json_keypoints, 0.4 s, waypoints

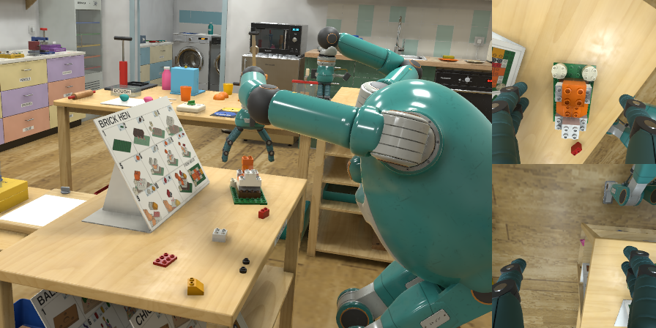R 248 -462 943, 0 1 -100, 0 100 1, 126, tips 0 -75 146, 12 74 147, -12 74 147. L 460 -210 829, 1 -2 -100, -97 -26 -1, 125, tips 0 71 146, 12 -70 147, -12 -71 147. Base. Camera 286 1335 1251, 11 -95 -28, -99 -13 5
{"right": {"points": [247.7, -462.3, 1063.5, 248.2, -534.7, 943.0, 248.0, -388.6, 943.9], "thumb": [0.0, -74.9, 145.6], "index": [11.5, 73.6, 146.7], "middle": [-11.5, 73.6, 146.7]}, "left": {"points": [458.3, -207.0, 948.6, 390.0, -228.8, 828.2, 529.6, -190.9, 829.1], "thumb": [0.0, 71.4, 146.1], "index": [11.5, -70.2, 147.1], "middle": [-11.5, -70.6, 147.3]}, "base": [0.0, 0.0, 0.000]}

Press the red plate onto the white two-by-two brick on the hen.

{"right": {"points": [247.7, -462.2, 1063.5, 248.1, -534.6, 943.1, 248.0, -388.5, 943.9]}, "left": {"points": [473.1, -139.5, 968.6, 420.0, -155.9, 848.5, 528.1, -129.4, 848.7], "thumb": [0.0, 56.7, 145.4], "index": [11.5, -49.2, 146.5], "middle": [-11.5, -50.8, 146.8]}}
